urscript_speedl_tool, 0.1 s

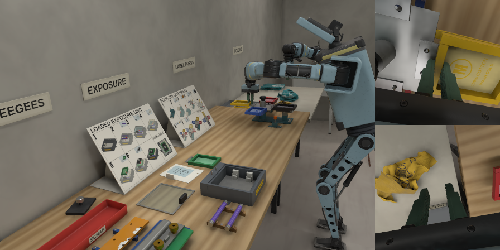R 717 385 2165, 0 100 0, -51 0 -86, 26. L 397 496 1946, 0 100 -1, -86 1 50, 11. Base. Camera 609, -2 31 95, 100 6 0

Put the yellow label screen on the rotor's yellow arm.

speedl(in_tool([0.000, 0.000, 0.000, 0.00, 0.00, 0.00]), a=5) # right
rq_move(194) # right
speedl(in_tool([0.000, 0.000, 0.023, 0.00, 0.00, 0.00]), a=5) # left
rq_move(255) # left
set_base([0.000, 0.000, 0.00])
